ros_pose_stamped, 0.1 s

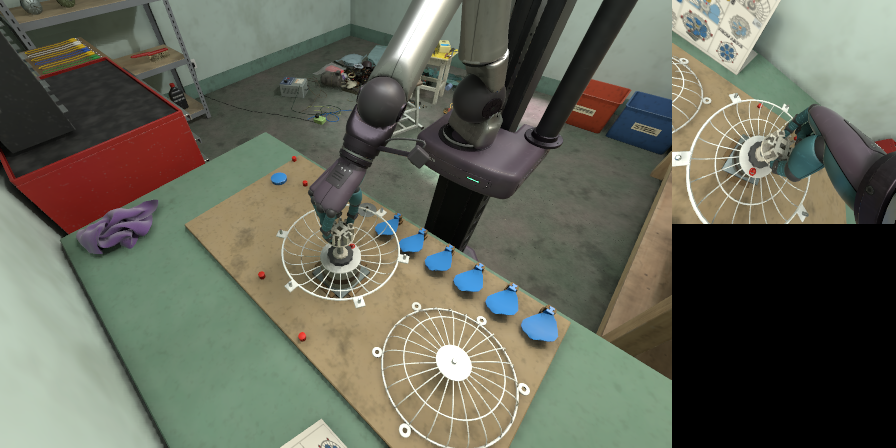R 535 -6 177, 1 -1 -100, 100 -2 1, 25, tips 15 19 124, 15 72 125, 7 45 63, -10 43 56, -22 42 51. Base. Camera 795 263 626, -45 -48 -76, -70 71 -3
pose: {position: {x: 0.5346, y: -0.0061, z: 0.1768}, orientation: {x: 0.712, y: 0.702, z: 0.001, w: 0.005}}
gripper: {position: 0.0247}
thumb: {thumb_x: 0.0149, thumb_y: 0.0188, thumb_z: 0.1243}
index: {index_x: 0.0148, index_y: 0.0717, index_z: 0.1254}
middle: {middle_x: 0.0065, middle_y: 0.0452, middle_z: 0.0627}
ring: {ring_x: -0.0104, ring_y: 0.0429, ring_z: 0.0558}
little: {little_x: -0.0219, little_y: 0.0418, little_z: 0.0506}
base: {forward: 0.0000, left: 0.0000, turn_left: 0.000}

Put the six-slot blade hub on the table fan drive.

pose: {position: {x: 0.5351, y: -0.0063, z: 0.1701}, orientation: {x: 0.713, y: 0.701, z: 0.001, w: 0.005}}
gripper: {position: 0.0098}
thumb: {thumb_x: 0.0158, thumb_y: 0.0300, thumb_z: 0.1224}
index: {index_x: 0.0168, index_y: 0.0605, index_z: 0.1233}
middle: {middle_x: 0.0066, middle_y: 0.0444, middle_z: 0.0634}
ring: {ring_x: -0.0106, ring_y: 0.0432, ring_z: 0.0557}
little: {little_x: -0.0215, little_y: 0.0417, little_z: 0.0505}
base: {forward: 0.0000, left: -0.0002, turn_left: 0.000}
